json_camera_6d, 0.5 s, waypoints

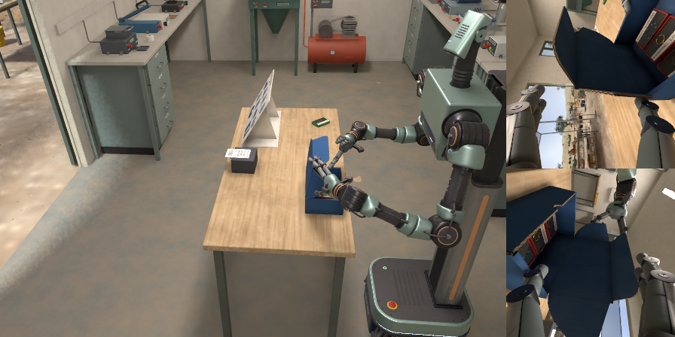R 356 -58 1843, -58 51 -64, 17 -69 -70, 126, tips 0 -72 146, 12 74 147, -12 74 147. L 240 30 1633, -43 -31 85, 17 89 42, 126, tips 0 75 145, 12 -74 147, -12 -74 146. Base. Camera 1955, -4 -83 -56
{"right": {"position": [0.356, -0.058, 1.843], "rotation": [0.800, 0.510, -0.317, 0.166, -0.695, -0.700], "gripper": 0.126, "thumb": [0.000, -0.072, 0.146], "index": [0.012, 0.074, 0.147], "middle": [-0.012, 0.074, 0.147]}, "left": {"position": [0.240, 0.030, 1.633], "rotation": [0.886, -0.321, 0.335, 0.167, 0.894, 0.416], "gripper": 0.126, "thumb": [0.000, 0.075, 0.145], "index": [0.012, -0.074, 0.147], "middle": [-0.012, -0.074, 0.146]}, "base": [0.000, 0.000, 0.000]}

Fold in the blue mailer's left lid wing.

{"right": {"position": [0.357, -0.051, 1.851], "rotation": [0.803, 0.498, -0.326, 0.147, -0.696, -0.702], "gripper": 0.126, "thumb": [0.000, -0.094, 0.135], "index": [0.012, 0.073, 0.147], "middle": [-0.012, 0.074, 0.147]}, "left": {"position": [0.256, 0.012, 1.672], "rotation": [0.888, -0.317, 0.332, 0.164, 0.895, 0.416], "gripper": 0.126, "thumb": [0.000, 0.075, 0.145], "index": [0.012, -0.075, 0.147], "middle": [-0.012, -0.074, 0.146]}, "base": [0.000, 0.000, 0.000]}
